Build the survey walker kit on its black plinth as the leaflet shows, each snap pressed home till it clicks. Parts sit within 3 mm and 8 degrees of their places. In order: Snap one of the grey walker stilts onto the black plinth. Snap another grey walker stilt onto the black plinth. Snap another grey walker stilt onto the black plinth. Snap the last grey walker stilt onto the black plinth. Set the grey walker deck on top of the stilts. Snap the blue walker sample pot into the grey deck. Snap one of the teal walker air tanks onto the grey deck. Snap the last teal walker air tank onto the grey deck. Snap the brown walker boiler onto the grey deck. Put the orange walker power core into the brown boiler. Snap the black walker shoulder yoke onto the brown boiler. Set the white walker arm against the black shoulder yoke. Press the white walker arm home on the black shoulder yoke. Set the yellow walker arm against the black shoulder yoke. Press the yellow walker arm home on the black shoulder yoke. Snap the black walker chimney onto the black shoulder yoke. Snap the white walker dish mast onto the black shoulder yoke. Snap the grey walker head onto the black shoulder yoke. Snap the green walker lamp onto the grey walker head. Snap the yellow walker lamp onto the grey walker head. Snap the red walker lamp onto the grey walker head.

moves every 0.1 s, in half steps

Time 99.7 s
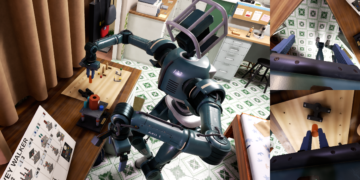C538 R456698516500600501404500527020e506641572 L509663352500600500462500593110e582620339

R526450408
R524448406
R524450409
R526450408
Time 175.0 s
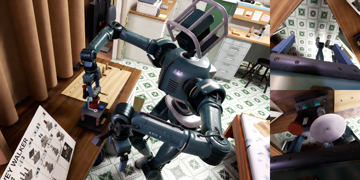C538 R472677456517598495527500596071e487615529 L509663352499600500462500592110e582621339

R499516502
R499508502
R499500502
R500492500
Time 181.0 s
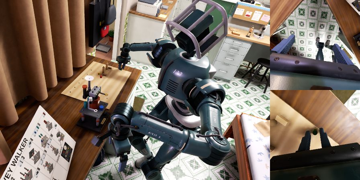C538 R506730604491599513582500557027e584657589 L509663352500600500462500592110e582621339

R500512500
hold
R500500500
R500500500500500500474
hold
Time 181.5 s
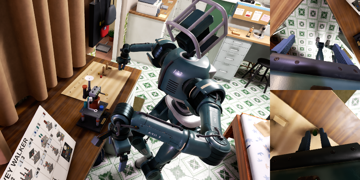C538 R506731604491599513582500557024e583657589 L509663352500600500462500592110e582621339

hold
hold
hold
hold
R497480487
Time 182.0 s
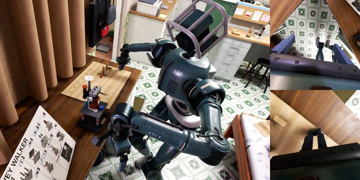C538 R506731604491599513582500557014e583657589 L509663352500600500462500592110e582621339

R494458469
R488450442
R481450418e486498504
R477450407
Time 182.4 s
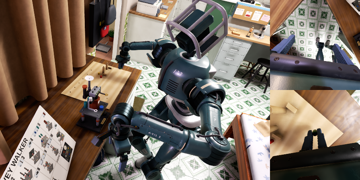C538 R504721592491599514582499557014e583655590 L509663352500600500462500592110e582621339

R477450407500502500500
R479450406e454494512
R479450406e446500510
R479450406
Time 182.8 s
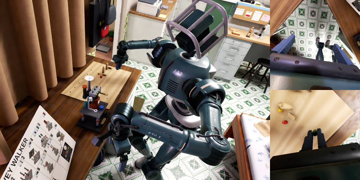C538 R498708570491599514582499557014e569654593 L509663352500600500462500592110e582621339

R477450404
R477450404e412462514
R479450406e400450506
R479450406e394452497
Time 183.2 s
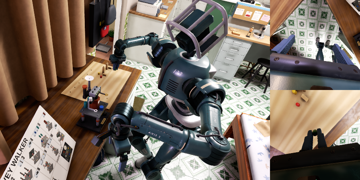C538 R494699552491599514582499557014e554647595 L509663352500600500462500592110e582621339

R479450406
R477450404497500500500
R479452406
R479450406
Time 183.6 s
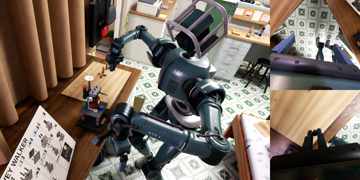C538 R489688531491599514583499556014e530634589 L509663352500600500462500592110e582621339

R477448404
R477450404
R479450406e424428426
R479450406e433436423
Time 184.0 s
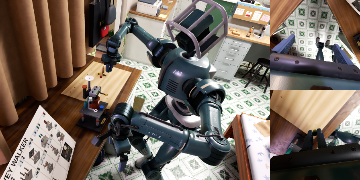C538 R484677511491599514583499556014e510619575 L509663352500600500462500592110e582621339

R479448406e443442418
R479450406e449448413
R477450407e459450413
R477450407
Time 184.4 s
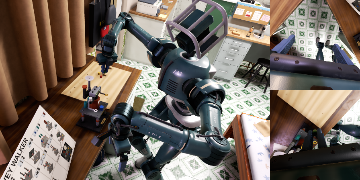C538 R479665490491599514583500556014e499607556 L509663351500600500462500592110e582621339

R479450406
R479454406
R477466407
R482508424
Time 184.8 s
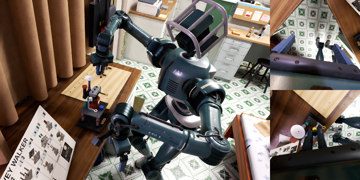C538 R474656470491599514583500556014e494600536 L509663351500600500462500592110e582621339

R487546446
R493560474e487518474
R498550493e492514494
R500528500
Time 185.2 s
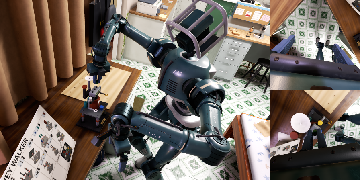C538 R473666462490599514583500556014e491603528 L509663352500600500462500592110e582621339

hold
hold
R500500500
hold
R501506498501498498500
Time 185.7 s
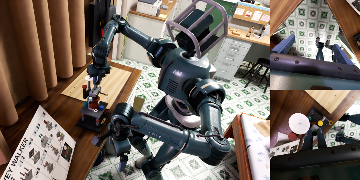C538 R473667462490599514583500556014e491604528 L509663352500600500462500592110e582621339

R503510500
R503510500
R500510500
R500514500
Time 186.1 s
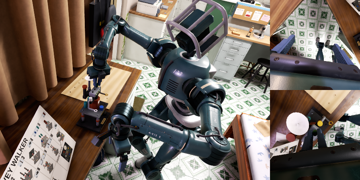C538 R473670462491599514582499557014e490605528 L509663352500600500462500592110e582621339

R500518500
hold
R500504500498500499500
hold
